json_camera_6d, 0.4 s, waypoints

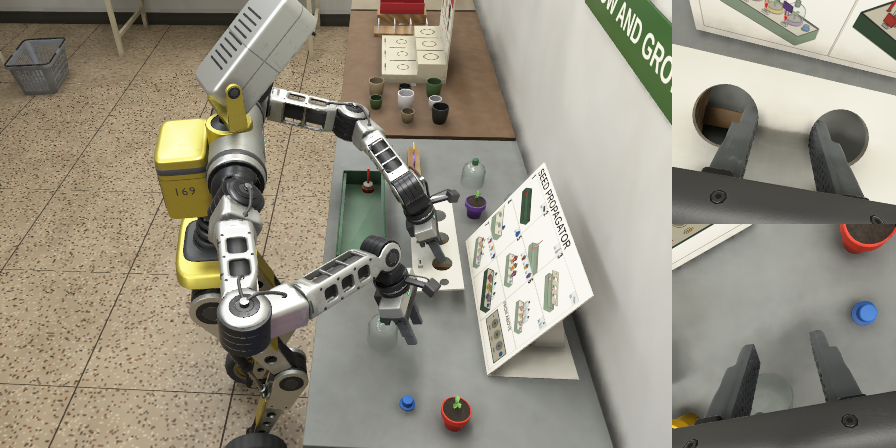R 159 214 1184, 37 77 53, -30 63 -71, 44. L 257 64 1433, 45 69 56, -6 65 -75, 42. Base. Camera 1065, -2 -75 -66
{"right": {"position": [0.159, 0.214, 1.184], "rotation": [0.881, -0.107, -0.462, -0.297, 0.634, -0.714], "gripper": 0.044}, "left": {"position": [0.257, 0.064, 1.433], "rotation": [0.890, -0.308, -0.336, -0.059, 0.653, -0.755], "gripper": 0.042}, "base": [0.000, 0.000, 0.000]}

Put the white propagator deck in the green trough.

{"right": {"position": [0.158, 0.214, 1.184], "rotation": [0.881, -0.107, -0.462, -0.298, 0.633, -0.714], "gripper": 0.044}, "left": {"position": [0.192, 0.004, 1.442], "rotation": [0.891, -0.304, -0.336, -0.060, 0.657, -0.752], "gripper": 0.032}, "base": [0.000, 0.000, 0.000]}
